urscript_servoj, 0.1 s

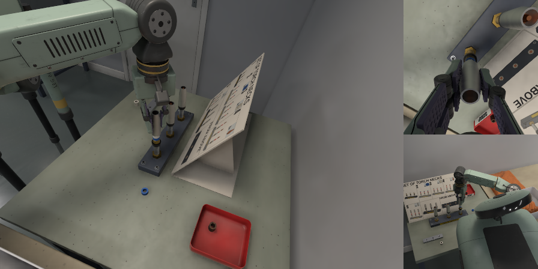R joints 46 115 -73 106 -61 98 105, 648 104 167, 0 0 -100, 62 78 0, 24. Torso joints 618. Base. Camera 899 -192 526, -26 65 -71, 86 49 14
servoj([0.7988, 2.0028, -1.2766, 1.8517, -1.0727, 1.7044, 1.8264])
rq_move(204)
set_torso([0.618])
set_base([0.000, 0.000, 0.0000])

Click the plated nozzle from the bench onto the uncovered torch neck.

servoj([0.7999, 1.9973, -1.2839, 1.8603, -1.0794, 1.6960, 1.8285])
rq_move(252)
